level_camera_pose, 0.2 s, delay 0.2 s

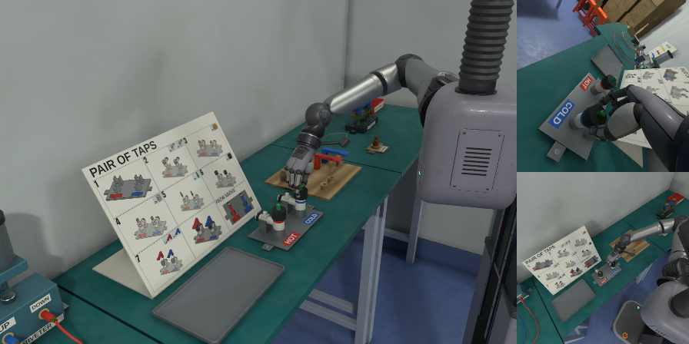R 95 555 1037, -1 100 -1, -62 -1 -79, 17, tips 6 18 105, 19 58 106, 6 37 58, -8 36 51. Base. Camera 639, -1 43 90, 100 3 0
R524639509499600499438499421017t500500500i500500500m500500500r500500500 B500500500

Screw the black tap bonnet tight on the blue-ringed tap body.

R524639509499600499438499422004t509497500i492503500
